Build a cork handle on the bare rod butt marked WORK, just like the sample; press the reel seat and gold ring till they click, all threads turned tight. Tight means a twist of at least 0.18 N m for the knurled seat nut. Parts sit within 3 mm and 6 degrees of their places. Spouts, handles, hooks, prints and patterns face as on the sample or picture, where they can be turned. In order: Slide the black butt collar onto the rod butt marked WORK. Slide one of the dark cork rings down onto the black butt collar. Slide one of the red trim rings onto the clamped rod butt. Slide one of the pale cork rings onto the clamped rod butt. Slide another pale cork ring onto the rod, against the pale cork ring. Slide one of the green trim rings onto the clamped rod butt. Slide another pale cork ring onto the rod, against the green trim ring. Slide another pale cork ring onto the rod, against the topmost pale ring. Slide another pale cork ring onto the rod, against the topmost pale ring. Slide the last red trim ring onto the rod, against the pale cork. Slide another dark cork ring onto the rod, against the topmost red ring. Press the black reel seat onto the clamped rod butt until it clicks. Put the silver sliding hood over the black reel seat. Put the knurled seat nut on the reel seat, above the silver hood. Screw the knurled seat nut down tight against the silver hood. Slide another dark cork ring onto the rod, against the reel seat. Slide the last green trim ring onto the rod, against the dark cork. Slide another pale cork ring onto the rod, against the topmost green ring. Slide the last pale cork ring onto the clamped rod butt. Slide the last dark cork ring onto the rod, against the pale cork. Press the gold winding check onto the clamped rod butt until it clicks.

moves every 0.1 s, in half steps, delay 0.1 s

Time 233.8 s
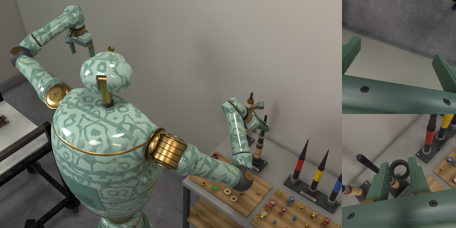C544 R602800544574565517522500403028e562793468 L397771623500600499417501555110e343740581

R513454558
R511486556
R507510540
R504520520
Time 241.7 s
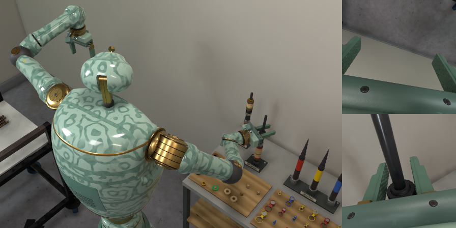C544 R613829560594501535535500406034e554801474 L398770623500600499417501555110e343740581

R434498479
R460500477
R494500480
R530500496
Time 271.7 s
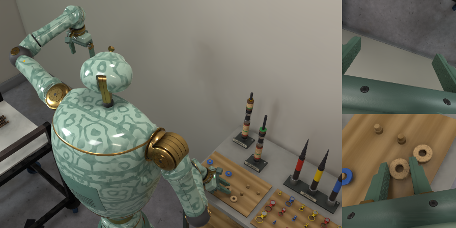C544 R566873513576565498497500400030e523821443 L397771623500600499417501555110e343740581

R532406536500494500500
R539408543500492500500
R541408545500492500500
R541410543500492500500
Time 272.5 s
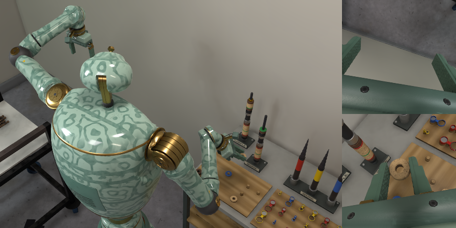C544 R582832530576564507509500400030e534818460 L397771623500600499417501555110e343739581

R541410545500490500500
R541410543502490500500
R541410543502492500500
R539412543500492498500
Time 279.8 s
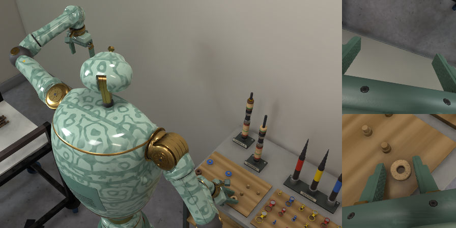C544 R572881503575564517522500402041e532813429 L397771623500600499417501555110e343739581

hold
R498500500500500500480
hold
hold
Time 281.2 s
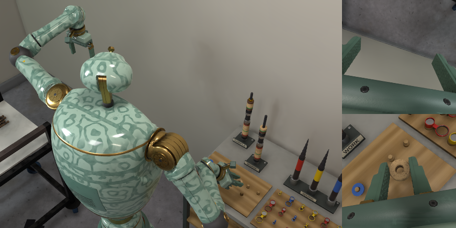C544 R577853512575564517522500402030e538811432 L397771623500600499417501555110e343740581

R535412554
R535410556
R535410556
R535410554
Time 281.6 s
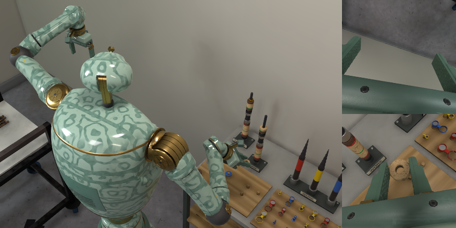C544 R585834524575564517522500402030e542812446 L397771623500600499417501555110e343740581

R533410554
R533410554
R535410556500500500500
R533410556
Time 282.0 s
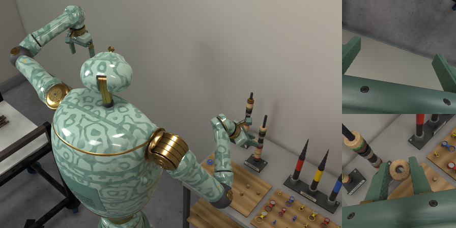C544 R592814536575564516522500402030e546811465 L397771623500600499417501555110e343740581

R533414554
R533418554
R535442554
R535474556
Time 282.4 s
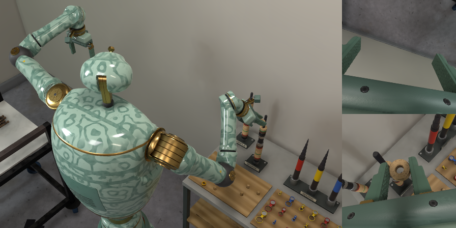C544 R600796548574565516522500402030e550802483 L397771623500600499417501555110e343740581

R527502542
R514520522
R506520508
hold
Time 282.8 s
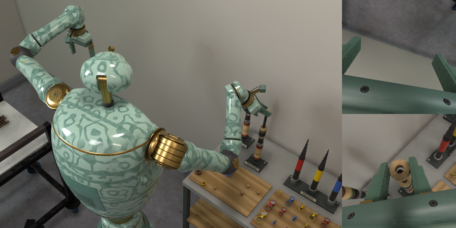C544 R605797555575565516522499402030e552798485 L397771623500600499417501555110e343740581

hold
R500502500
R502506500
R502518500
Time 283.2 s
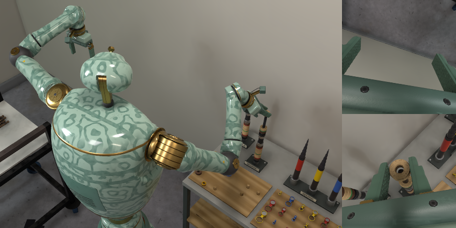C544 R605798556575565517522500402030e552799485 L397771623500600499417501555110e343740581

R502526500
R500518498
hold
hold
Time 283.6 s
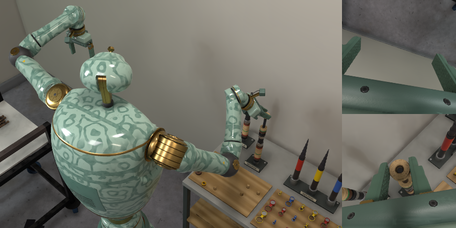C544 R605801556575564517522500402030e552799483 L397771623500600499417501555110e343740581

hold
R500530500
R500556498
R500574498
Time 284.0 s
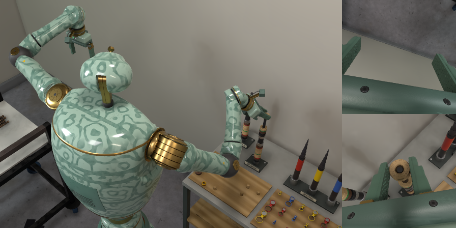C544 R605804556575564517522500402030e552800482 L397771623500600499417501555110e343740581

R500578498
R498566498
R498546498
R500526498
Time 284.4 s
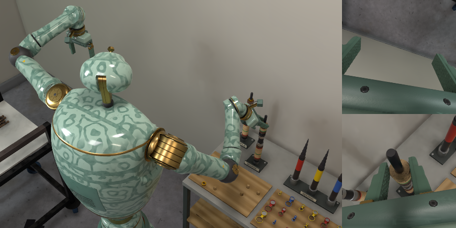C544 R605817556575564517522500402030e551802478 L397771623500600499417501555110e343740581

hold
hold
hold
R498520498498500504512
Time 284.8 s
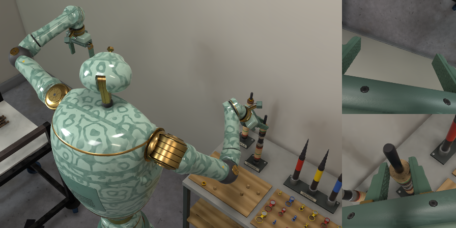C544 R605817556576563517522501402030e551802478 L397771623501600499417501555110e343740581

hold
hold
hold
R486496496
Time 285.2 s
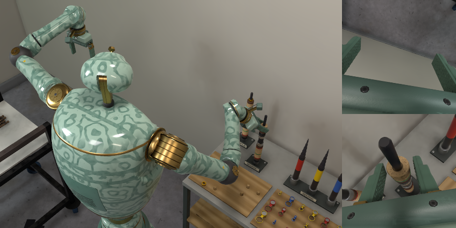C544 R605820556575564517522500402042e551803478 L397771623500600499417501555110e343740581

R464498492
R442508487
R430520483
R424538483500500500500
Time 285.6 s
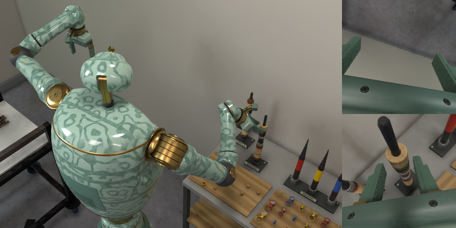C544 R596821554575564517522500402042e546808475 L397771623500600499417501555110e343740581

R422556483
R422568483
R422568483
R420568483
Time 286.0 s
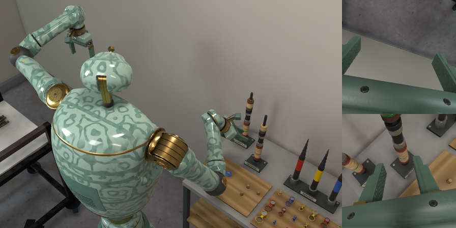C544 R579834550575564517522500402042e536816470 L397771623500600499417501555110e343740581

R420568483
R420568483
R422570483
R420568483
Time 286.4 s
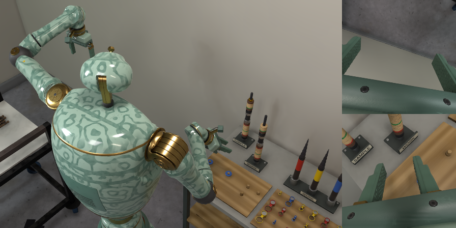C544 R562849547575564517522500402042e526821466 L397771623500600499417501555110e343740581

R420568483e462514489
R420568483
R422568483
R430560485
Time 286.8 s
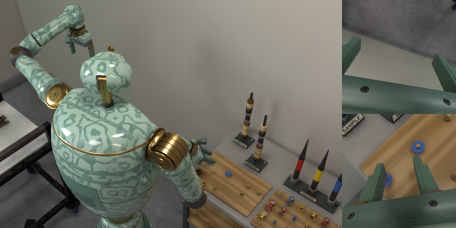C544 R544864544575564517522500402042e517824464 L397771623500600499417501555110e343740581

R446544489
R466528492
R486512498
hold
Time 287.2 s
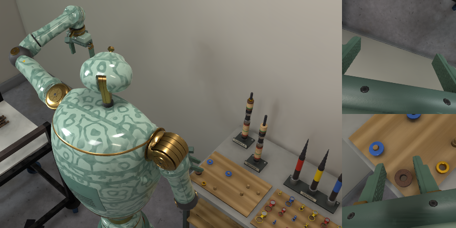C544 R534873542575564516522500402042e512826464 L397771623500600499417501555110e343740581

R500500500
hold
R500508498
R498524498
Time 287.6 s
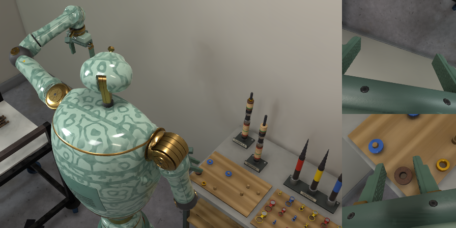C544 R534874542575565516522500402042e512826464 L397771623500600499417501555110e343740581

R498534498
R498534498
R500524500
hold
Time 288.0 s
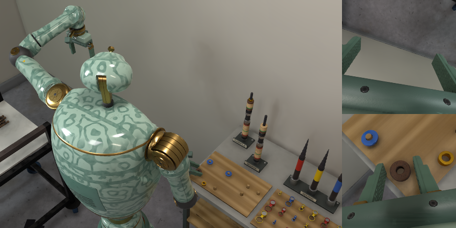C544 R534881542575564516521500402042e512825466 L397771623500600499417501555110e343740581

hold
R500500498500498500479
hold
R500500498500500500500
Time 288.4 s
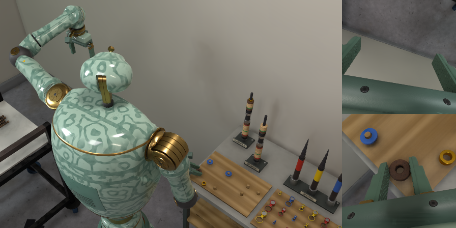C544 R534881542575564517522500403031e512825466 L397771623500600499417501555110e343740581

hold
R500494500
R500474500
R504450500
R520426504
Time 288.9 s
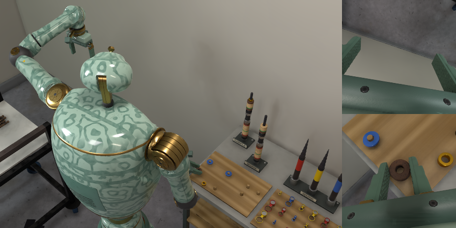C544 R534875542574565517522500403031e512826464 L397771623500600499417501555110e343740581

R538414507
R554412511e530492500
R564416513e536490508
R566418513e534490512
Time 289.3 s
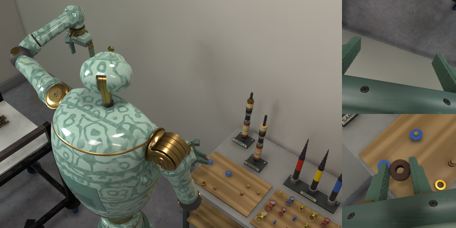C544 R544857544574565517522500403031e518824463 L397771623500600499417501555110e343739581

R566420513
R568420513
R568420513
R566418513
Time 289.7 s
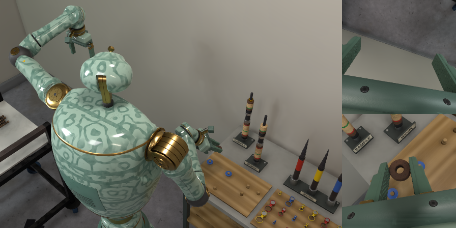C544 R559839546574565517522500403031e525822467 L397771623500600499417501555110e343740581

R566418513
R566420515
R566420515
R566420513
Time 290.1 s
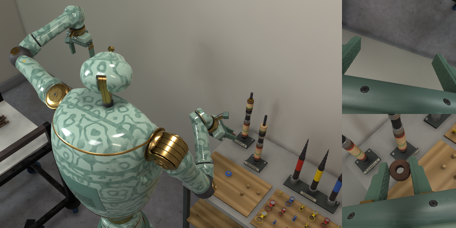C544 R573821549575564517522500403031e532817475 L397771623500600499417501555110e343740581

R566420513
R566418513
R566420513
R566424513
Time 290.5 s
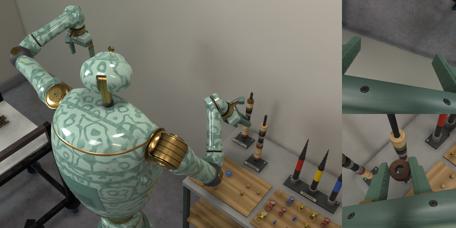C544 R588803552575564517522500403031e539810484 L397771623500600499417501555110e343740581

R566434513
R566460513500500500500
R560486511
R540510505
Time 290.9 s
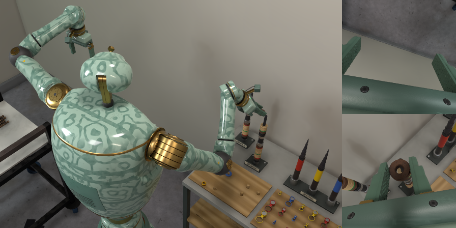C544 R602794555574565516522499402031e548801488 L397771623500600499417501555110e343740581

R520522502
R506516500
R500506500
hold
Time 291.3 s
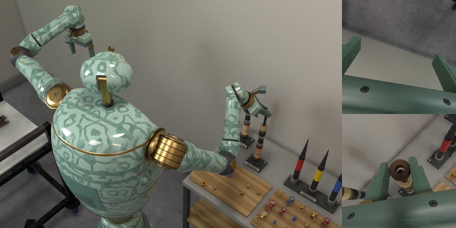C544 R605797555575564517522500402031e550800486 L397771623500600499417501555110e343740581

hold
R502500502
R502504502
R502516500
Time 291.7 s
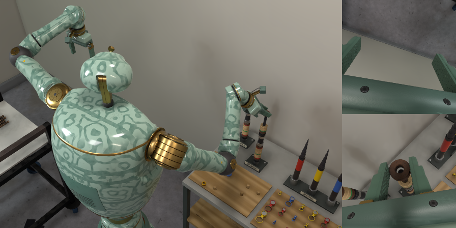C544 R605798556575564517522500402031e550800486 L397771623500600499417501555110e343740581

R500526500
R500518498
hold
R500506500
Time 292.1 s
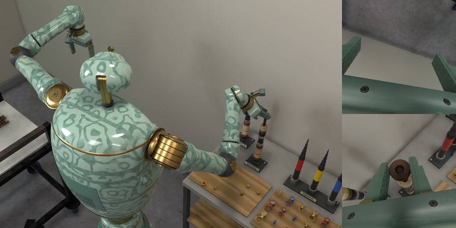C544 R605801556575564517522500402031e550801485 L397771623500600499417501555110e343739581

hold
R500508500
R500524500
R500544500
R500558500
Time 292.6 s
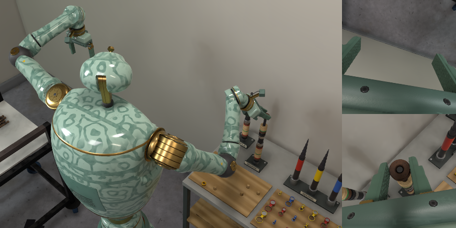C544 R605803556575564517522500402031e550802483 L397771623500600499417501555110e343740581

R500562500
R500552498
R500540498
R500530500
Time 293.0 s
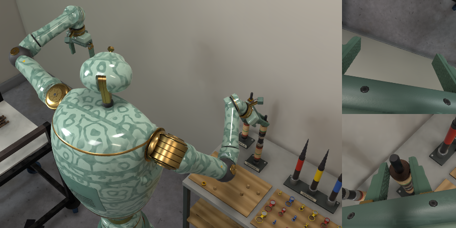C544 R605814556575564517522500402031e549804480 L397771623500600499417501555110e343740581

R500528500
R500528500
hold
R500522500
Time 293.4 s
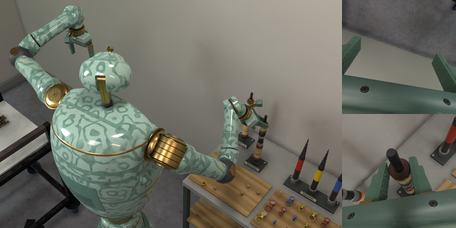C544 R605815556576563517522500402031e549804480 L397771623501600499417501555110e343740581

hold
R500520500498500504511
R500512500
R500504500
R502486498
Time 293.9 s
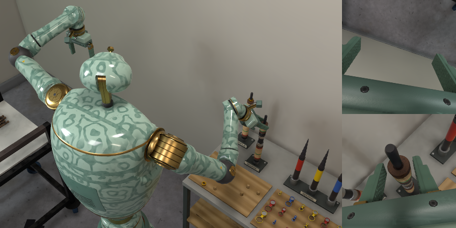C544 R605816556575564517522500402042e549804480 L397771623500600499417501555110e343740581

R494492496
R474496492
R450502489
R436518481
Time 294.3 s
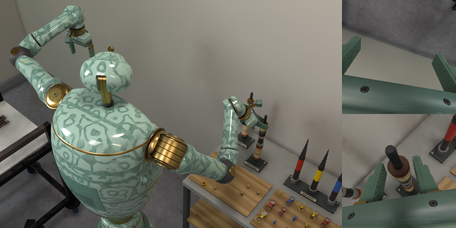C544 R602815555575564517522500402042e546807479 L397770623500600499417501555110e343740581

R428536473500500500489
R426554465
R427568461e465534448
R429574461
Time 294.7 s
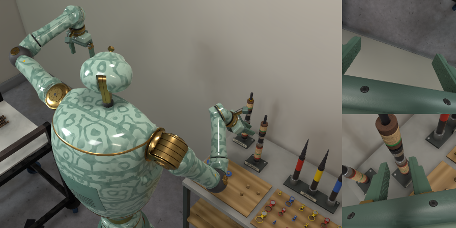C544 R586824549575564517522500402031e538815470 L397771623500600499417501555110e343739581

R429574461
R427574461
R427574461
R427574461
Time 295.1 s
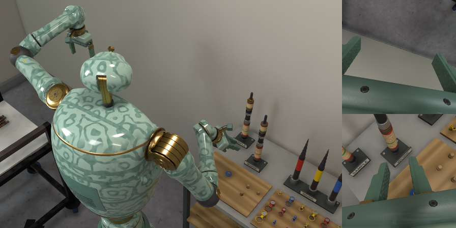C544 R570841541575564517522500402031e530820459 L397771623500600499417501555110e343739581

R427574463
R427574461
R427574461
R429572461
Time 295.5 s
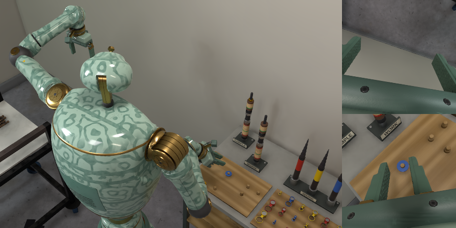C544 R554857532575564517522500402031e522823450 L397771623500600499417501555110e343739581

R431570463
R444558471
R458542477
R478522486
